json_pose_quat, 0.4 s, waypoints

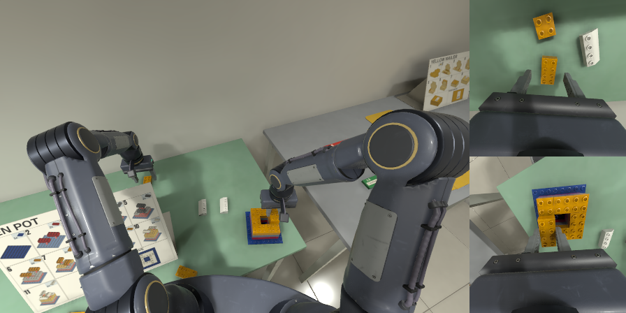R 399 -96 88, 0 0 -100, -14 99 0, 30. L 526 451 42, 0 0 -100, -28 96 0, 66. Base. Camera 52 10 759, 67 7 -74, 10 -99 0
{"right": {"position": [0.399, -0.096, 0.088], "rotation": [0.001, -0.072, 0.997, -0.001], "gripper": 0.030}, "left": {"position": [0.526, 0.451, 0.042], "rotation": [0.001, -0.144, 0.990, 0.000], "gripper": 0.066}, "base": [0.000, 0.000, 0.000]}

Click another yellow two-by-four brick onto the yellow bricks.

{"right": {"position": [0.397, -0.097, 0.075], "gripper": 0.000}}
